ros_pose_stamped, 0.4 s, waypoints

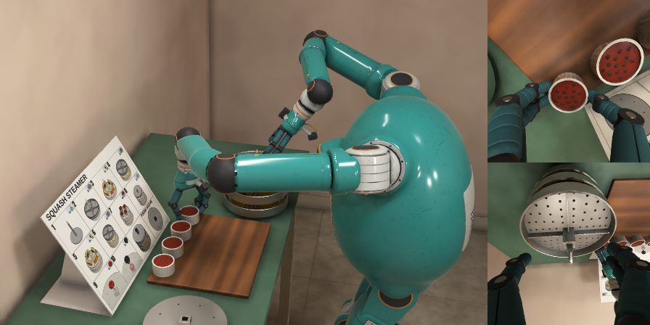R 362 -56 195, 56 13 -82, -19 98 2, 116, tips 0 -67 146, 12 66 147, -12 66 147. L 535 142 48, 1 0 -100, 51 86 1, 51, tips 0 35 145, 12 -33 147, -12 -33 147. Base. Camera -160 1551 1097, 31 -82 -49, -93 -36 2
right_pose: {position: {x: 0.3619, y: -0.0557, z: 0.1952}, orientation: {x: -0.088, y: 0.949, z: 0.040, w: 0.300}}
right_gripper: {position: 0.1163}
right_thumb: {thumb_x: 0.0000, thumb_y: -0.0673, thumb_z: 0.1460}
right_index: {index_x: 0.0115, index_y: 0.0659, index_z: 0.1472}
right_middle: {middle_x: -0.0115, middle_y: 0.0664, middle_z: 0.1474}
left_pose: {position: {x: 0.5353, y: 0.1417, z: 0.0481}, orientation: {x: 0.264, y: 0.965, z: 0.003, w: 0.005}}
left_gripper: {position: 0.0505}
left_thumb: {thumb_x: 0.0000, thumb_y: 0.0346, thumb_z: 0.1454}
left_index: {index_x: 0.0115, index_y: -0.0327, index_z: 0.1465}
left_middle: {middle_x: -0.0115, middle_y: -0.0334, middle_z: 0.1466}
base: {forward: 0.0000, left: 0.0000, turn_left: 0.000}

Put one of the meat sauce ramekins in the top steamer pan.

right_pose: {position: {x: 0.3815, y: -0.0653, z: 0.2235}, orientation: {x: -0.030, y: 0.961, z: 0.016, w: 0.275}}
right_gripper: {position: 0.0901}
right_thumb: {thumb_x: 0.0000, thumb_y: -0.0562, thumb_z: 0.1457}
right_index: {index_x: 0.0115, index_y: 0.0489, index_z: 0.1469}
right_middle: {middle_x: -0.0115, middle_y: 0.0503, middle_z: 0.1471}
left_pose: {position: {x: 0.5352, y: 0.1417, z: 0.0582}, orientation: {x: 0.264, y: 0.965, z: 0.003, w: 0.005}}
left_gripper: {position: 0.0359}
left_thumb: {thumb_x: 0.0000, thumb_y: 0.0212, thumb_z: 0.1426}
left_index: {index_x: 0.0115, index_y: -0.0227, index_z: 0.1446}
left_middle: {middle_x: -0.0115, middle_y: -0.0224, middle_z: 0.1446}
base: {forward: 0.0000, left: -0.0002, turn_left: 0.000}
